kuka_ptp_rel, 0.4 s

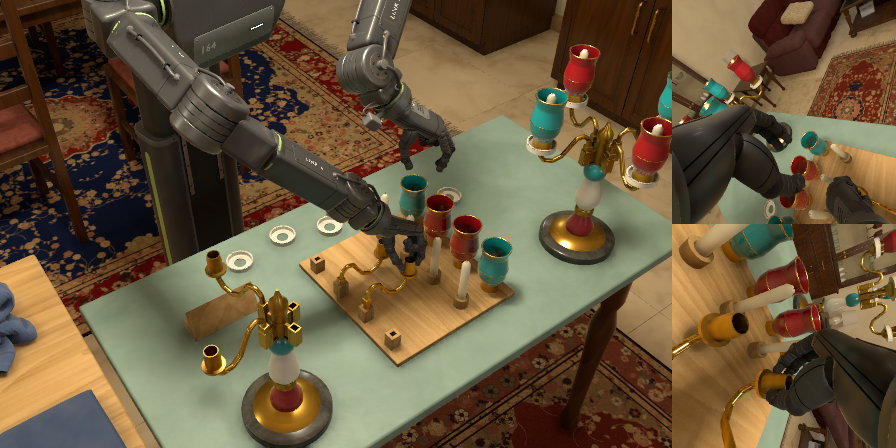R joints 84 10 -133 75 18 -10 48, 573 20 100, 44 -6 -90, 15 99 0, 17, tips 13 24 104, 20 53 105, 5 54 105, -8 34 50, -18 33 45. L joints 115 1 -128 84 86 -78 124, 579 33 329, 3 2 -100, -70 -71 -4, 37, tips 12 -14 104, 20 -64 105, 5 -64 105, -8 -34 55, -18 -33 50. Torso joints 820. Base. Camera 1187 -771 1090, -53 52 -67, 70 71 -1

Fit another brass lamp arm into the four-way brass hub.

R: PTP_REL {A1 8.26, A2 2.47, A3 -2.20, A4 8.51, A5 4.10, A6 -1.98, A7 1.11}
R: GRIP(1.9)
R: SET_thumb({thumb_x -0.8, thumb_y 2.7, thumb_z -1.8})
R: SET_index({index_x -0.1, index_y -2.1, index_z -0.3})
R: SET_middle({middle_x 0.1, middle_y -1.3, middle_z -1.0})
R: SET_ring({ring_x 0.1, ring_y 0.9, ring_z -1.7})
R: SET_little({little_x -0.4, little_y 1.2, little_z -0.7})
L: PTP_REL {A1 -0.06, A2 -0.11, A3 0.01, A4 -0.16, A5 0.03, A6 -0.04, A7 -0.06}
L: GRIP(37.5)
